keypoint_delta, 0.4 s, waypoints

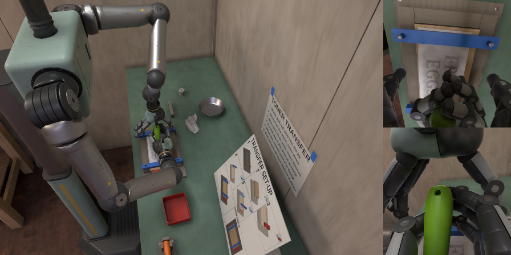R -185 988 886, -28 -9 95, 96 1 29, 0, tips 0 -2 139, 23 0 140, 0 10 145, -23 -1 140. L -188 1007 888, 0 100 -1, 98 1 21, 120, tips 0 69 145, 23 -101 131, 0 -68 147, -23 -102 129. Base. Camera 1108, -2 74 67, 100 2 0

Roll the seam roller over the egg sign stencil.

R510500444495501498504501501t500492505i500509506m500499501r500510506 L510499443496500500505500502t500500500i500498499m500501500r500500500 B500500500
